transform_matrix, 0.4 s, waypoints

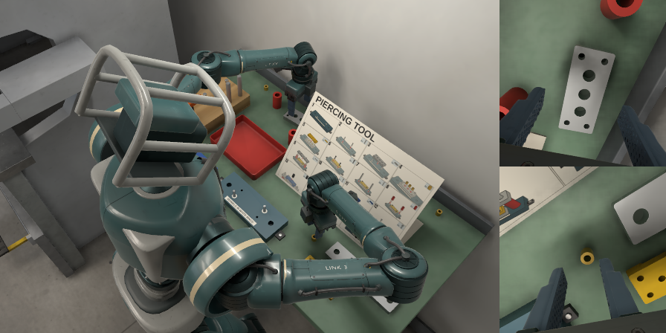R 373 -126 57, 0 0 -100, -24 -97 0, 35. L 627 243 83, 0 1 -100, 98 22 0, 76. Base. Camera -116 -526 1160, 34 49 -80, 80 -59 -2
right matrix: 0.970 -0.241 -0.003 0.373 -0.241 -0.970 -0.002 -0.126 -0.002 0.003 -1.000 0.057; gripper: 0.035
left matrix: -0.217 0.976 0.000 0.627 0.976 0.217 0.009 0.243 0.009 0.002 -1.000 0.083; gripper: 0.076
base: 0.000 0.000 0.000

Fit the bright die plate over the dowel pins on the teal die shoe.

right matrix: 0.970 -0.241 -0.003 0.373 -0.241 -0.970 -0.001 -0.126 -0.003 0.002 -1.000 0.057
left matrix: -0.224 0.975 0.005 0.635 0.975 0.224 0.011 0.235 0.009 0.008 -1.000 0.055
